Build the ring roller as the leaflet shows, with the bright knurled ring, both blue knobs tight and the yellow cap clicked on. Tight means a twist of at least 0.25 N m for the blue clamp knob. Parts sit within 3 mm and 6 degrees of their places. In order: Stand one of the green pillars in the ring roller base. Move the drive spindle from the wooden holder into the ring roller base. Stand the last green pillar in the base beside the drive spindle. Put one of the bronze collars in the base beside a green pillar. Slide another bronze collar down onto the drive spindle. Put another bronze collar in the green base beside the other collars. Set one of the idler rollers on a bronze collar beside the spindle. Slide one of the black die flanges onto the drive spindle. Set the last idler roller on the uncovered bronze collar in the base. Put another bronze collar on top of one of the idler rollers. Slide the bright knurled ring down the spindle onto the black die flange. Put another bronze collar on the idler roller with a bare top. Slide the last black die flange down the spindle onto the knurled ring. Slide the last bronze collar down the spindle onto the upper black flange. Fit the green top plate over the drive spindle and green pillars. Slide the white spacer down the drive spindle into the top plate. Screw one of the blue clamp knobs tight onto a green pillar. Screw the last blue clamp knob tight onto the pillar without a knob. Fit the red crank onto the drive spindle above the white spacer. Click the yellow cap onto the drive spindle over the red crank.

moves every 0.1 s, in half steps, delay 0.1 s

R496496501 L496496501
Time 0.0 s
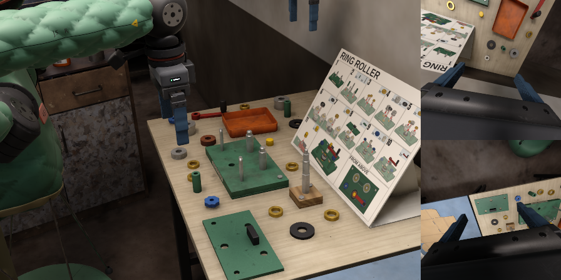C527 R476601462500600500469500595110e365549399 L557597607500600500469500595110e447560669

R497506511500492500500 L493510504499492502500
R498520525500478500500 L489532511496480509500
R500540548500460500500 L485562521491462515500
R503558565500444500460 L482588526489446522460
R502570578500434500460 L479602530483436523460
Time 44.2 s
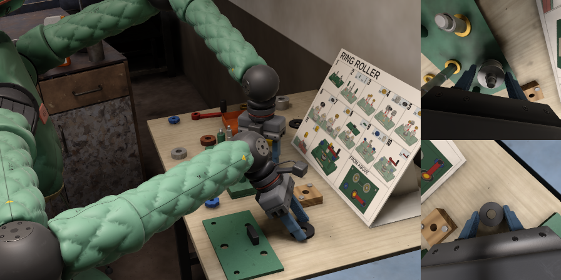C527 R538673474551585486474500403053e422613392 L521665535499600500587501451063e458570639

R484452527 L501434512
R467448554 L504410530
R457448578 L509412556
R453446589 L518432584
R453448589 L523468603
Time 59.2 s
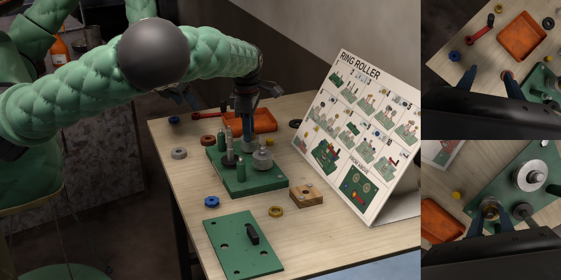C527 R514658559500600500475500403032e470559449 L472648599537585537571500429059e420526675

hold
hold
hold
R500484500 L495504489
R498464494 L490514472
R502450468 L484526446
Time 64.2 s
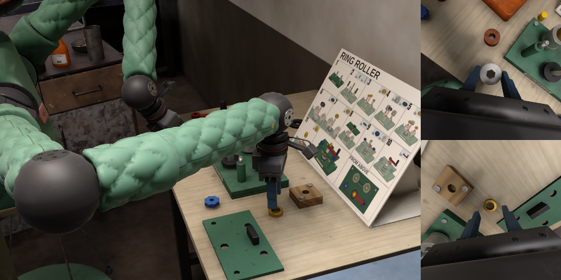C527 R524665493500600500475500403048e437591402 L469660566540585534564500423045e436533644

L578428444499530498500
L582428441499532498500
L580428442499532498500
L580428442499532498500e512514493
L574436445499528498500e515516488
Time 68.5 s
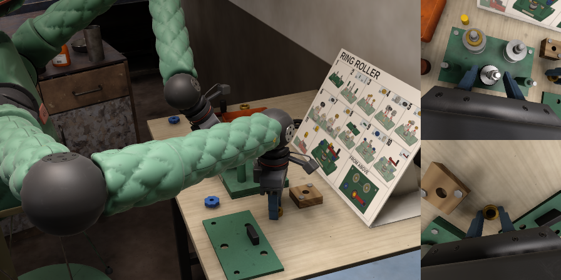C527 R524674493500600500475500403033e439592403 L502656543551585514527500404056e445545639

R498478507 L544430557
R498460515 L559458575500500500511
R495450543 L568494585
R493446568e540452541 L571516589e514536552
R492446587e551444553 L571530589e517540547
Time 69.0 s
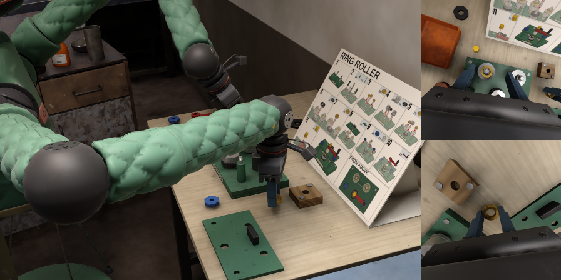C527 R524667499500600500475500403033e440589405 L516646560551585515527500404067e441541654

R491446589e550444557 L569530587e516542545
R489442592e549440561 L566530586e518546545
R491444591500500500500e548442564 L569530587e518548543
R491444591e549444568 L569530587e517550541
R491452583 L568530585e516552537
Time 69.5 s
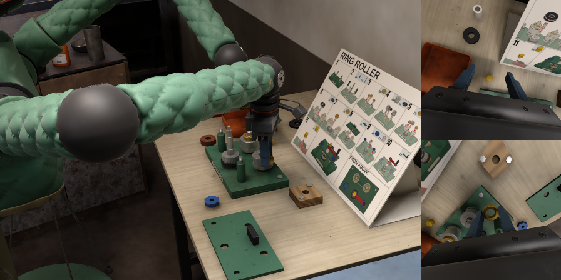C527 R522654522500600499475499403033e451573418 L535655582551585514527500404067e443550667

R493464568 L568530585e516554535
R494480549 L566530584e517554533
R495496528 L556524570e515548525
R497504511 L546518556e515542517
R497508503 L528510536e513534509
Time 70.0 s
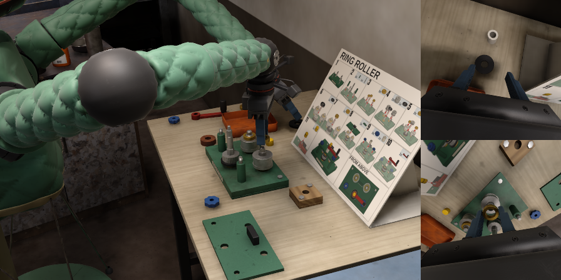C527 R521649535500600499475499403033e457564429 L551663602551585514527500404067e445560677

L514504521e511524503
R496500501 L506500513
L502498508
hold
hold
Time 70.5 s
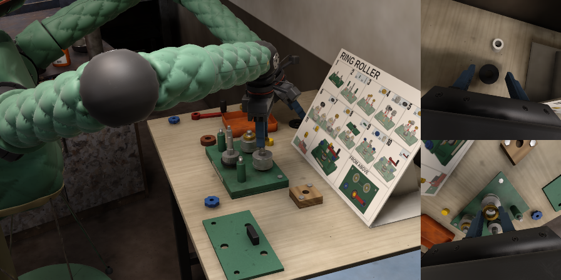C527 R521650535500600500475500403033e458565429 L555664606551585515527500404067e445563680

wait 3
R496510501 L498518501
R494524500 L498538499500502500500
R496530499 L498544499
R498526501 L498532501
R497520503 L498514501
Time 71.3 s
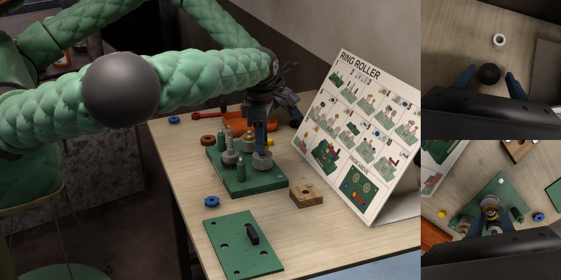C527 R521654535500600500475499403033e459566430 L555671606551585514526500404067e447566679

R496514501 L496502501
R498508501
R498500501
hold
hold
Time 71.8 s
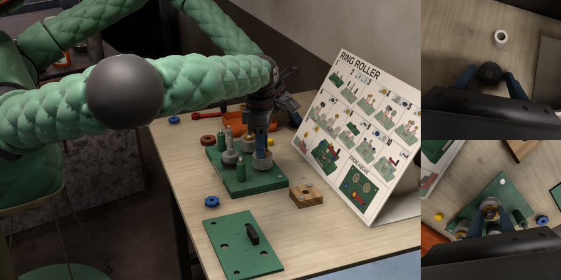C527 R521658535500600500475500403033e460567430 L555673606551585514526500404067e447568679

R498498501500500500512 L498498501499500498460
L498498501499500498460
L498496501500500500460
L498496501500500500460
L496496501500500500490
L496496501500500500490
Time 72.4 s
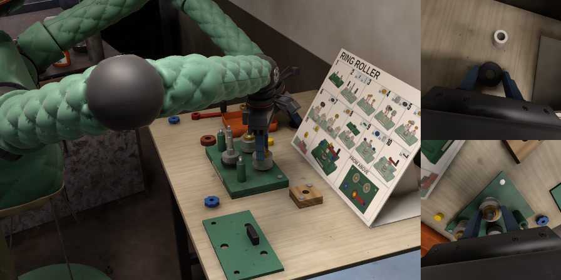C527 R521658535500600500475500403045e460567430 L555673606551585514526500404052e448568679

R496484499 L496484501500500500490
R497464495499502498500 L496462499e500494492
R493454473499512498500 L484440486e493478489
R485462438500528500500 L465424464e491466482
R479482406502542499487 L447426442e491462475
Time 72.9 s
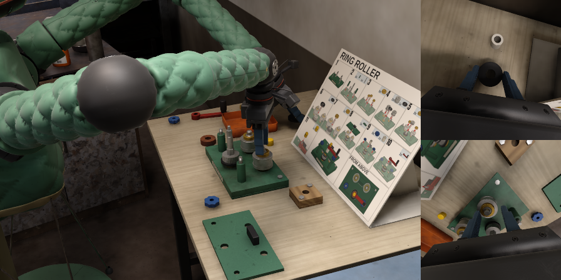C527 R520652531501600500469500405045e457566427 L553665604551585514526500403052e446564679

R479504390500550500500 L437438426e495464466
R481518389500550500500 L431454421e499470459
R481522389499552502500 L429458420e499472457
R479522390498552501500 L429456420e498472455
R478520388498552501500 L427456420e499472451
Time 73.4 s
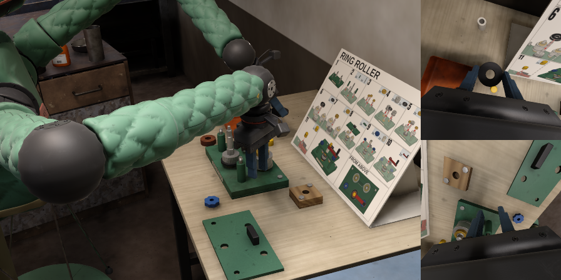C527 R515655504500600501432500427032e439582407 L537652585551585514526500404052e442551672

R476520386500552500500 L426454416e498470447
R478520386500552500500 L426456416e500472444
R481520397498546501500 L428456418e498474445
R484516415498538501500 L426456418e497474441
R488510439498528501500 L426456418e496476439
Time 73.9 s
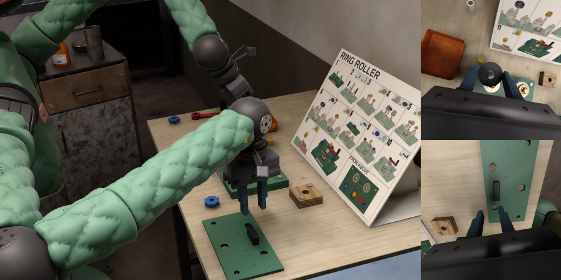C527 R510661476500600501408501462032e420614391 L519641563551585514526500404052e439541660

R492504461498518501500 L426456418e496476437
R495500481498510501500 L435462428e497482441
R495498491 L444474438e500490446
R497496495 L462488458e506500459
R498496499 L478502479e511508472
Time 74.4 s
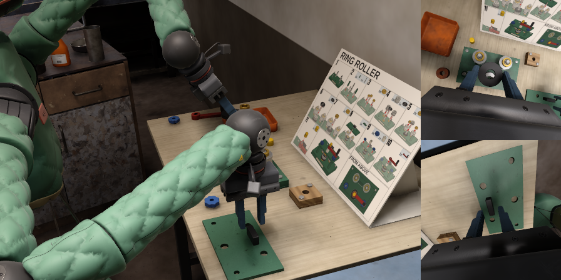C527 R509663468500600501404500473032e414628389 L503633545551585514526500404052e436533647

L490508492e512512482
L496506499
L498502501
hold
hold
hold
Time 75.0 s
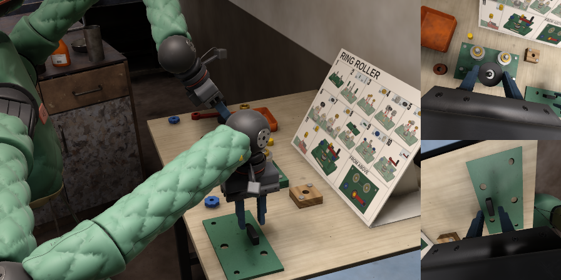C527 R509663468500600501404500473032e413628389 L501635543551585514526500404052e436534644

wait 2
L499514502
L499532502501500502500
L498552501
L498560501
L498562501e527534476
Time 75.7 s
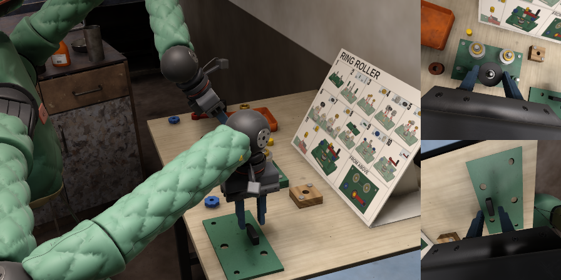C527 R509663468500600501404500473032e413628389 L502643543550585514526501404052e439537643

L496558501e525532477
L496546501
L496534501
L497526503
L497522503
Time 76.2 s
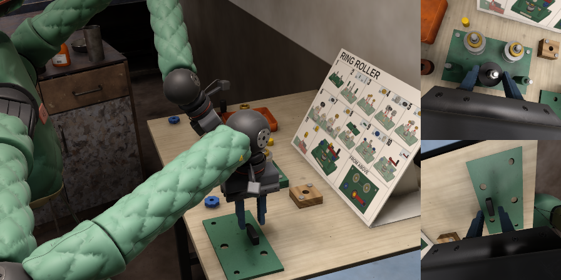C527 R509663468500600501404500473032e413628389 L502656543550585514526501404052e443542639

L496512501
hold
hold
hold
L498496501500500500513
hold
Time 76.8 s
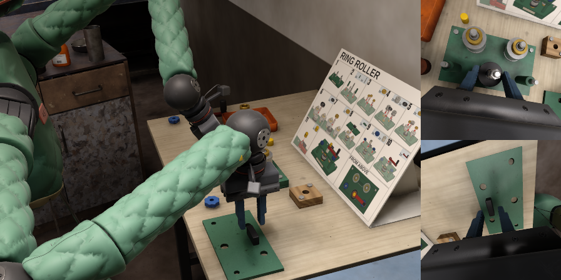C527 R509663468500600501404500473032e413628389 L501659543550585514526501404052e444544638

hold
hold
L499486502
L499466502
L499436502e486480508
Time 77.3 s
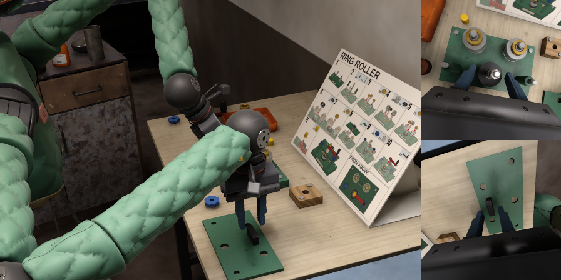C527 R509663468500600501404500473032e413628389 L502657543550585514526501404065e444544639

L497410505e477468514
L499398519499496502500e475468529
L503400541497494505500
L508428570496490509500
L511466596495486514500
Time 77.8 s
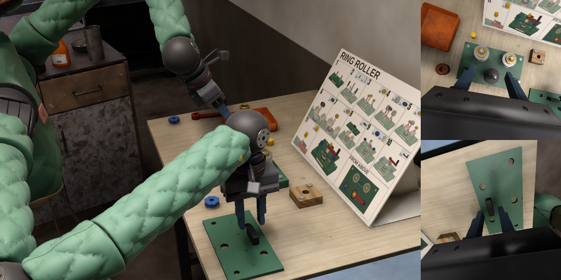C527 R509663468500600501404500473032e413628389 L502635548548587515529500404065e437535647

L512502608494484516500
L513524610494484516500e504534578
L510534607494484516483e503536574
L509538605494484516500
L509538605493484514500
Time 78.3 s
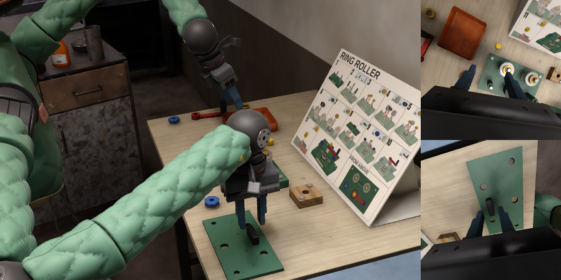C527 R509663468500600501404500473032e413628389 L506639575533593515542500409053e434539670

L510538607493484514500
L511540611493484514500
L511538605491484515500e494546570
L512538607491484515500
L509536605491484513500
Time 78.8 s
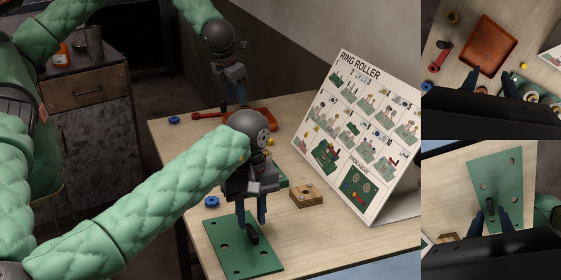C527 R509663468500600501404500473032e413629389 L509649602519597512554500416048e431549691

L509536605491484513500
L511536605491484513500
L512538607489484513500
L511538605489484513500e486552556
L511534594490486511500
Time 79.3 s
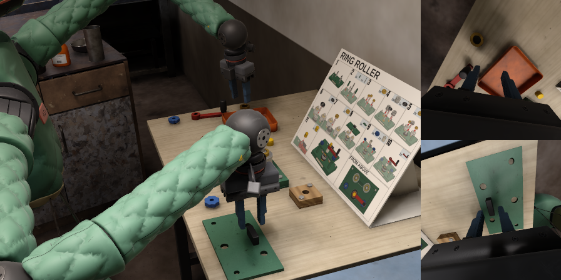C527 R509663468500600501404500473032e413629389 L512660629506600505565500424048e426561710

L507524575494488508500
L506516552495492505500
L502508532497496503500
L500504516498498501500
L499502511498498501500
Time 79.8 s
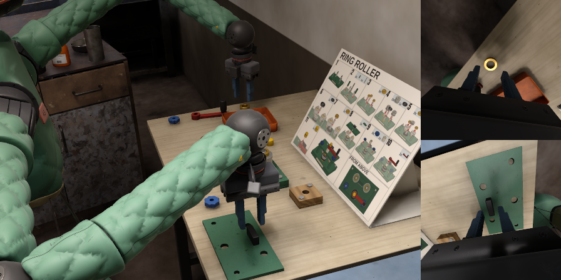C527 R509663468500600501404500473032e413629389 L515665643500600500571500429048e422569719

hold
hold
hold
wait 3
L498518501
L498538501502500499500
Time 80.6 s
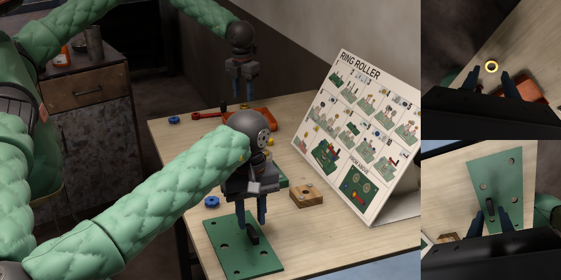C527 R509663468500600501404500473032e413629389 L515666644499600500571500430048e421570720

L498544501
L500530500
L498516501
hold
hold
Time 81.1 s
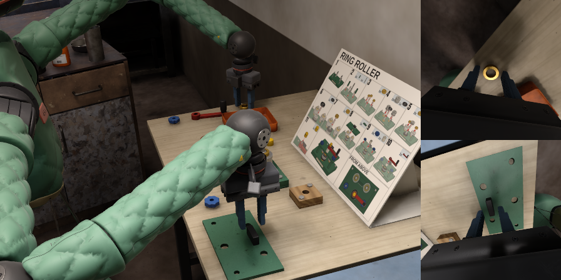C527 R509663468500600501404500473032e413629389 L515674644499600501571501430048e424573720

hold
L498498501499500498460
L498498501499500498460
L498496501500500500460
L498496501500500500460
L498496501500500500490
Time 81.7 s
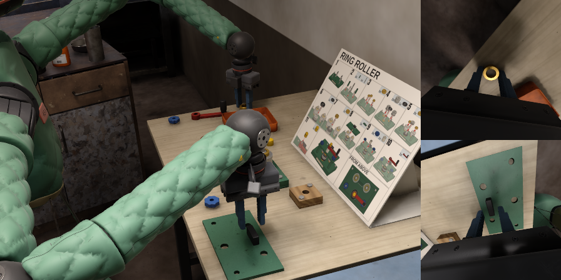C527 R509663468500600501404500473032e413629389 L515674644500600500571500430033e424573720

L497498503500500500490
L498494501500500500490
L498476499
L498456492e503482487
L492438471
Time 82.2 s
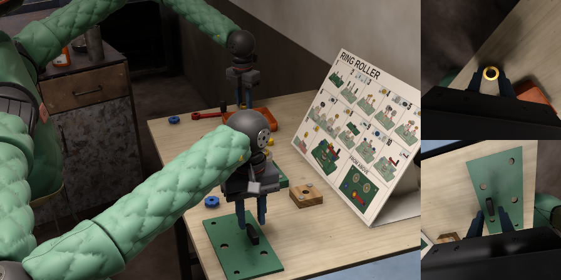C527 R509663468500600500404500473032e413629389 L515671644500600500571500430033e423573720

L489434445
L486442417
L484460403
L485468396
L483470397e542480433
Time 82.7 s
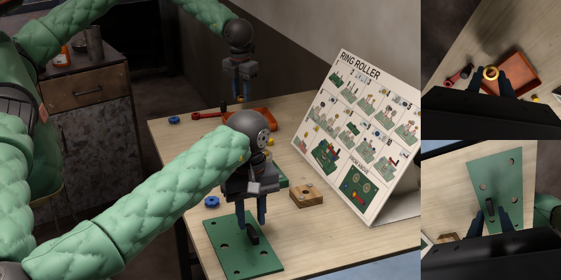C527 R509663468500600501404500473032e413629389 L512659625500600501571501430033e426564712

L482470393e541478429
L482470393
L482470395
L482468395
L483468397
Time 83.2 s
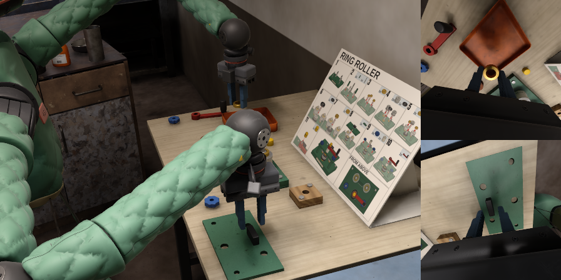C527 R509663468500600500404500473032e413629389 L508652598500600501571501430033e434558696

L482468393
L483470397
L482470395e532488411
L483470397
L482468393500500500500
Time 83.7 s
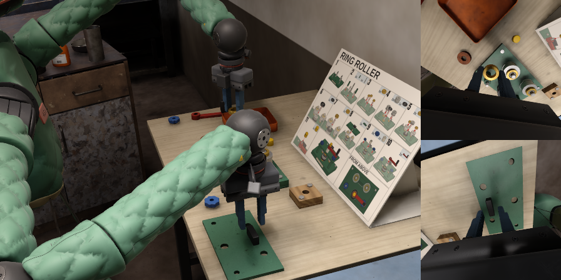C527 R509663468500600500404500473032e413629389 L505645571500600501571501430033e441553677

L483468397
L484472403
L487474419
L489482443
L492486463
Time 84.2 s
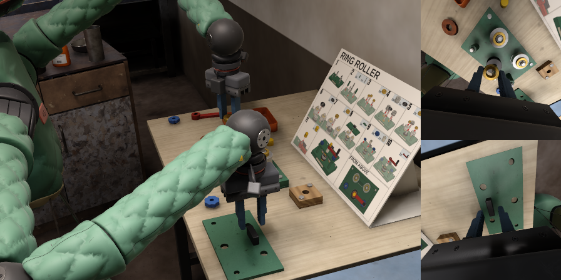C527 R509663468500600501404500473032e413628389 L501638547499600501571501430033e445549657

L494490479
L495492491
L497494497
L498496499
hold
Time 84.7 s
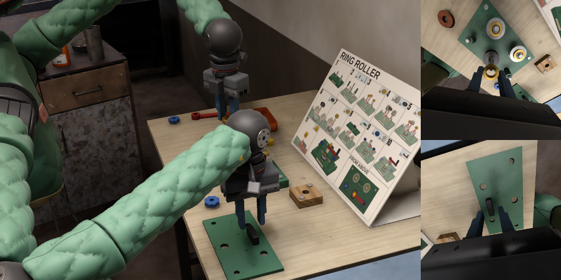C527 R509663468500600500404500473032e413628389 L501637542500600501571501430033e446549652

hold
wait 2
R499510502498502499500 L496512501
R501524504 L496528501498500501500
R501534502 L498546501
R501536502 L498552501
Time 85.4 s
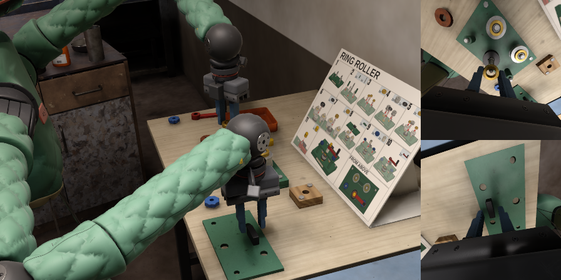C527 R509666469500600500403500474032e413628389 L500641542499600500571501430033e447550652

R496528501 L496556501
R496516501 L496554501
R496506501 L496546501
L496534501
L498522501
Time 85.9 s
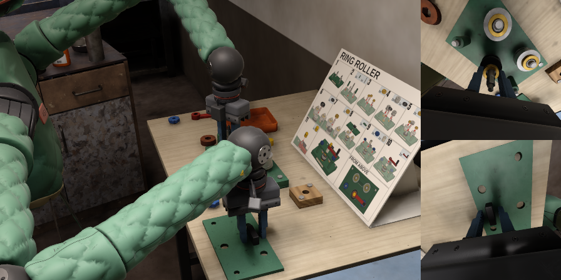C527 R510672469500600500403500474032e413629389 L500655542499600500571501430033e450557651

L499516502
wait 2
L498498501
hold
R498496501500500500468 L498498501500500500512
hold
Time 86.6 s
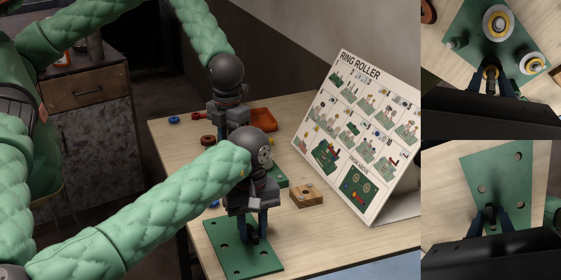C527 R509672469500600500403500474032e413629389 L500658542499600500571501430033e451558651

hold
hold
hold
hold
R496494501 L497492503
R496476501 L499476504
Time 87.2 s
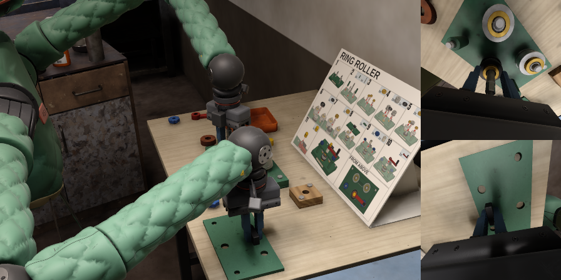C527 R510672469500600500403500474014e413629389 L500658542499600500571501430045e451558651

R496450501 L505456509
R497416503 L525448533
R498392509 L548456557
R500384525 L566476576
R503388541 L574494582500500500497
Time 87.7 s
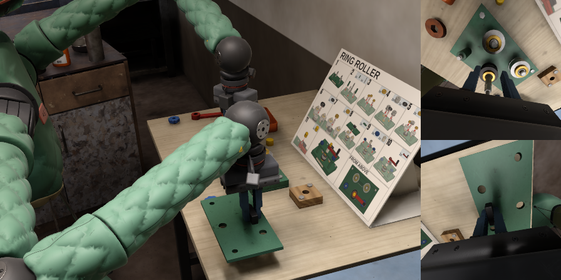C527 R509656469501600500403501474014e415626389 L507649550499600500571501430045e449556656

R504404563e545380521 L575504586
R506422583 L575504586
R504448602 L574502584e510532520
R506464608 L574502584
R505476612 L575502586
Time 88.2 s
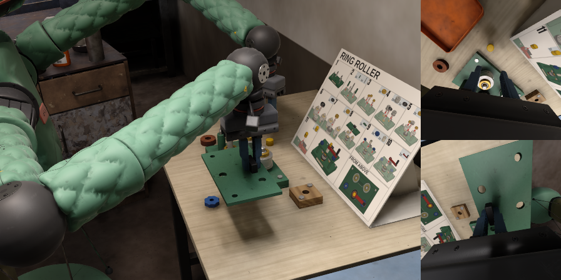C527 R511638489501600499403500474014e425598395 L527650571499600500571501430042e450562666

R507480612 L574504584
R508482616e574400582 L576502583
R508482614 L574502582
R508484614500498500500 L574502584
R506482614 L574502584
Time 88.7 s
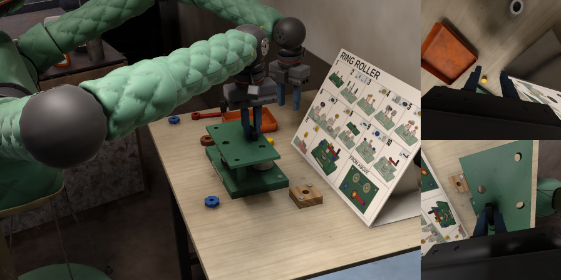C527 R514634517501600499403500474014e440570412 L547652592499600500571501430042e451570672

R505484612 L572504584
R506484608e565448595 L574504582
R506490592 L575516571
R504498569 L572528553
R502506539 L552540515
